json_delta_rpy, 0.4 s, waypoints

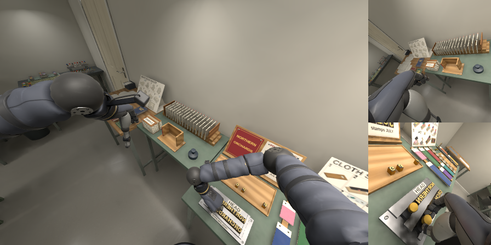R 329 -168 913, 0 0 -100, -61 -79 0, 18, tips 15 30 124, 24 63 125, 6 63 125, -10 43 56, -22 42 51. L 458 144 1320, 0 0 -100, -100 0 0, 96, tips 15 12 123, 21 -106 124, 4 -106 125, -13 -107 122, -28 -104 102. Base. Camera 135 -8 1617, 76 -7 -65, -10 -100 0

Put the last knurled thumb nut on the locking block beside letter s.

{"right": {"position": {"x": -0.1, "y": -1.8, "z": -0.2}, "rotation": {"roll": 0.0, "pitch": 0.0, "yaw": -19.2}, "grip": 0.03, "thumb": {"thumb_x": 1.3, "thumb_y": 13.1, "thumb_z": -3.7}, "index": {"index_x": -0.8, "index_y": -7.4, "index_z": -2.0}, "middle": {"middle_x": -0.1, "middle_y": -5.0, "middle_z": -2.1}, "ring": {"ring_x": -0.1, "ring_y": 0.3, "ring_z": -0.3}, "little": {"little_x": 0.4, "little_y": 0.0, "little_z": 0.1}}, "left": {"position": {"x": 0.2, "y": -0.2, "z": 0.2}}, "base": {"forward": 0.1, "left": 0.0, "turn_left": 0.0}}
